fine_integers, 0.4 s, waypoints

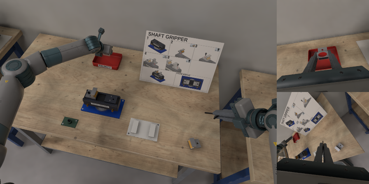R 726 -304 263, 30 49 -82, -33 -75 -57, 5. L 905 398 100, 61 20 -77, 32 -95 0, 44. Base. Camera 249 -193 941, 49 27 -83, 51 -86 3
72634,-30373,26344,-24875,5461,-2582,521,90487,39761,10045,-28158,-4568,-10213,4375,0,0,0

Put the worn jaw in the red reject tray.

72596,-30404,26373,-24863,5459,-2584,0,89886,40078,6309,-28147,-4565,-10239,3371,3,6,1
